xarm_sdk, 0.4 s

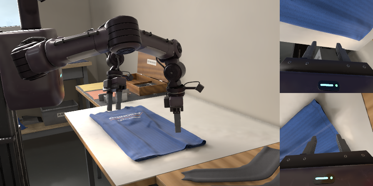R 546 -144 906, 0 -1 -100, -29 -96 1, 55. L 331 65 951, -15 -37 -92, 51 -82 25, 55. Base. Camera 238 -1248 1307, 15 96 -22, 98 -17 -8
right.set_servo_cartesian([546.4, -144.2, 906.1, 179.6, -0.3, -16.9])
right.set_gripper_position(423)
left.set_servo_cartesian([331.0, 64.5, 951.0, 165.0, 18.1, 26.9])
left.set_gripper_position(423)
base.move(0.0, 0.0, 0.0)

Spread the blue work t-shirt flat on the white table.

right.set_servo_cartesian([546.0, -144.1, 906.5, 179.6, -0.3, -16.9])
left.set_servo_cartesian([319.7, 77.2, 948.4, 171.9, 8.9, 19.0])
base.move(0.0, -0.1, 0.0)
